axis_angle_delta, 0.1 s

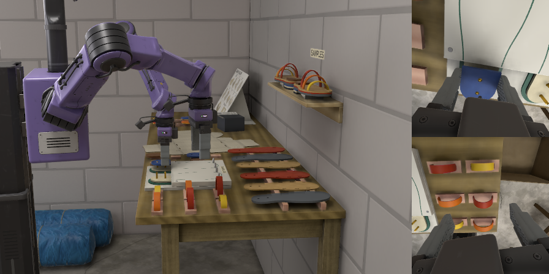R 435 -257 172, 0 0 -100, 0 -100 0, 94. L 391 113 52, 0 0 -100, -16 -99 0, 61. Base. Camera 120 -1629 520, 23 95 -21, 97 -24 0

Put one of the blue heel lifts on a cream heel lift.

right position: 0.0 0.0 0.0
left position: 0.0 0.0 -1.5; rotation: -0.57 -0.22 0.79 0.1; gripper: 4.8
